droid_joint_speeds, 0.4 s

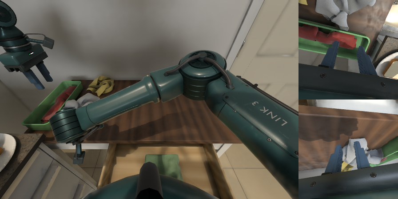R joints 97 -19 -105 90 -123 72 96, 381 229 900, 55 27 -79, -41 91 3, 26. L joints 109 62 -95 86 98 -103 -65, 481 390 1035, 1 0 -100, -100 0 -1, 39. Torso joints 345. Base. Head 0 42. Camera 113 0 1279, 74 0 -67, 0 -100 0

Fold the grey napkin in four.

[-0.06, -0.03, -0.06, -0.12, -0.03, -0.07, -0.04, 0.77, 0.00, 0.00, 0.00, 0.00, 0.00, 0.00, 0.00, 0.64, 0.000, 0.000, 0.000, 0.000, 0.00, 0.00]
